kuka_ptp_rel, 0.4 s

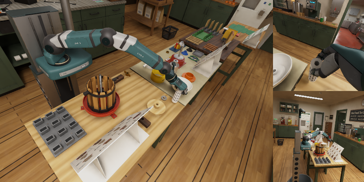R joints -33 65 50 19 43, 733 469 950, 1 49 -87, 100 -1 0, 36, tips 15 21 124, 20 72 125, 4 72 125. Torso joints 649. Base. Camera 879 -295 1585, -38 59 -71, 75 65 13

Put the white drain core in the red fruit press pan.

PTP_REL {A1 0.04, A2 0.29, A3 -0.46, A4 0.22, A5 -0.01}
GRIP(21.6)
SET_base({forward -65.4, left 0.0, turn_left 0.01})
